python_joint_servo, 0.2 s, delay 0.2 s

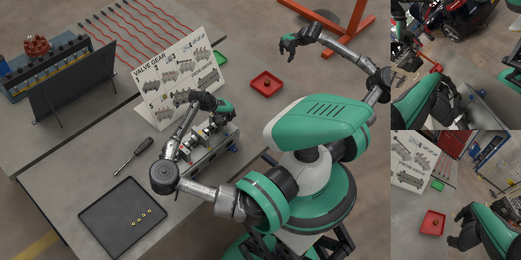R joints 110 87 -75 114 -103 86 -140, 472 -399 250, 0 0 -100, 97 -25 0, 23, tips 15 21 125, 15 73 125, 6 44 74, -10 40 66, -21 39 59. L joints 105 37 -88 103 118 -65 -38, 430 -8 155, 1 1 -100, 17 99 1, 0, tips 19 -35 106, 20 -56 109, 7 -45 63, -10 -43 56, -22 -42 51. Torso joints 226. Base. Camera -263 698 1404, 47 -38 -80, -65 -76 -2
right.servo_j([1.913, 1.514, -1.309, 1.992, -1.799, 1.498, -2.441])
right.gripper.move(0.023)
right.move_thumb(0.015, 0.021, 0.125)
right.move_index(0.015, 0.073, 0.125)
right.move_middle(0.006, 0.044, 0.074)
right.move_ring(-0.010, 0.040, 0.066)
right.move_little(-0.021, 0.039, 0.059)
left.servo_j([1.829, 0.653, -1.536, 1.793, 2.053, -1.132, -0.666])
left.gripper.move(0.000)
left.move_thumb(0.019, -0.035, 0.106)
left.move_index(0.020, -0.056, 0.109)
left.move_middle(0.007, -0.045, 0.063)
left.move_ring(-0.010, -0.043, 0.056)
left.move_little(-0.022, -0.042, 0.051)
torso.move(0.226)
base.move(0.000, 0.000, 0.000)

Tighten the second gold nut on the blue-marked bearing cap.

right.servo_j([1.912, 1.513, -1.310, 1.990, -1.799, 1.496, -2.442])
right.move_ring(-0.010, 0.040, 0.065)
right.move_little(-0.021, 0.039, 0.060)
left.servo_j([1.768, 0.336, -1.484, 1.363, 2.251, -1.700, -1.543])
left.move_thumb(0.018, -0.040, 0.103)
left.move_index(0.020, -0.050, 0.105)
left.move_ring(-0.010, -0.043, 0.055)
